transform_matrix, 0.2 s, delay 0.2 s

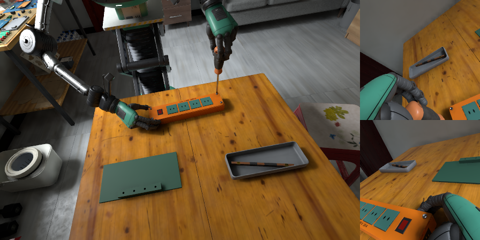R 475 31 705, -24 80 -55, 96 28 -1, 68, tips 15 7 125, 24 91 125, 6 90 125, -10 43 56, -22 42 51. L 435 290 896, -1 6 -100, -97 -25 -1, 24, tips 16 -28 124, 23 -65 125, 6 -67 126, -10 -43 56, -21 -38 54. Base. Camera 969 127 1237, -64 1 -77, 13 99 -10
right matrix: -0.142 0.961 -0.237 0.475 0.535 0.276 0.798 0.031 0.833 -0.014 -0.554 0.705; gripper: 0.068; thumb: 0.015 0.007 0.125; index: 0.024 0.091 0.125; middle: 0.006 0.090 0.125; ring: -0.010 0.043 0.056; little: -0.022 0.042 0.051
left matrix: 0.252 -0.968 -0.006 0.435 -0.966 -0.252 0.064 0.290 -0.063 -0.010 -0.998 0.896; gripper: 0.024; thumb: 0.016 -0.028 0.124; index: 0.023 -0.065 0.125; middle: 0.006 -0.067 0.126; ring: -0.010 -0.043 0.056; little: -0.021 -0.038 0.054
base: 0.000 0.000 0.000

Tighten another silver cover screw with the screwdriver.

right matrix: -0.142 0.960 -0.240 0.475 0.535 0.278 0.797 0.031 0.833 -0.015 -0.554 0.705; gripper: 0.054; thumb: 0.017 0.036 0.121; index: 0.023 0.076 0.125; middle: 0.006 0.075 0.123; little: -0.021 0.042 0.051
left matrix: -0.499 -0.866 0.036 0.431 -0.865 0.500 0.033 0.292 -0.046 -0.014 -0.999 0.893; gripper: 0.009; thumb: 0.017 -0.054 0.115; index: 0.022 -0.054 0.121; middle: 0.006 -0.052 0.120; ring: -0.011 -0.043 0.055; little: -0.020 -0.038 0.054
